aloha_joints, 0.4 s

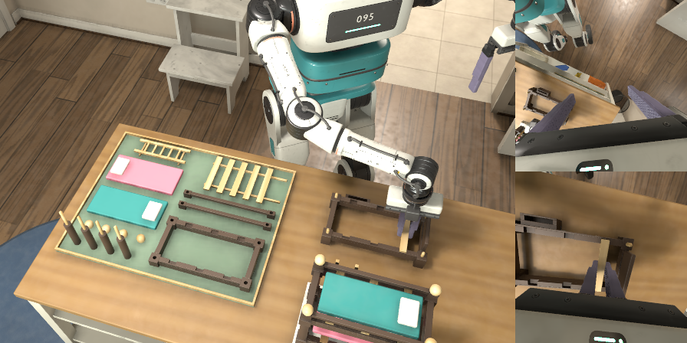R joints 75 3 -82 51 76 -81 81, 577 -14 47, 3 7 -100, 56 83 8, 17. L joints -21 132 38 111 129 -85 41, 380 280 333, 0 0 -100, 0 100 0, 128. Torso joints 366. Base. Camera 1118 -607 1235, -57 19 -80, 31 95 0
[-0.373, 2.300, 0.667, 1.937, 2.256, -1.483, 0.715, 1.00, 1.310, 0.057, -1.438, 0.887, 1.322, -1.418, 1.414, 0.13, 0.366, 0.000, 0.000, 0.000]

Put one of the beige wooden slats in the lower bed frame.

[-0.374, 2.302, 0.668, 1.937, 2.257, -1.482, 0.715, 1.00, 1.325, -0.064, -1.457, 0.686, 1.324, -1.467, 1.344, 0.06, 0.366, 0.000, 0.000, 0.000]
